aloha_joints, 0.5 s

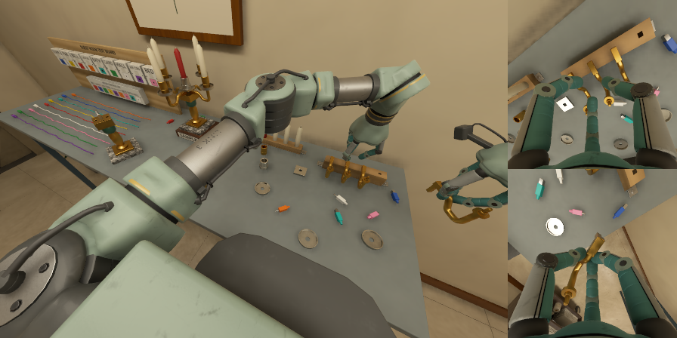R joints 121 52 -110 105 -101 99 -99, 486 -273 174, 9 11 -99, 47 -88 -6, 5, tips 0 -19 146, 4 4 145, -7 4 145. L joints 99 -6 -92 54 -124 104 -63, 617 -80 118, 21 0 -98, -1 -100 0, 33, tips 0 25 147, 21 -12 147, -21 -12 147. Torso joints 319. Base. Camera 98 32 493, 61 30 -73, 44 -90 0
[1.722, -0.104, -1.614, 0.946, -2.172, 1.810, -1.099, 0.23, 0.000, 0.025, 0.147, 0.021, -0.012, 0.147, -0.021, -0.012, 0.147, 2.105, 0.914, -1.917, 1.827, -1.768, 1.722, -1.731, 0.03, 0.000, -0.019, 0.146, 0.004, 0.004, 0.145, -0.007, 0.004, 0.145, 0.319, 0.000, 0.000, 0.000]

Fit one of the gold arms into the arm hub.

[1.596, -0.093, -1.606, 0.983, -2.266, 1.741, -1.031, 0.24, 0.000, 0.024, 0.147, 0.022, -0.013, 0.147, -0.021, -0.012, 0.147, 2.107, 0.913, -1.916, 1.827, -1.767, 1.724, -1.732, 0.08, 0.000, 0.002, 0.135, -0.019, -0.011, 0.126, 0.015, -0.009, 0.128, 0.319, 0.000, 0.000, 0.000]
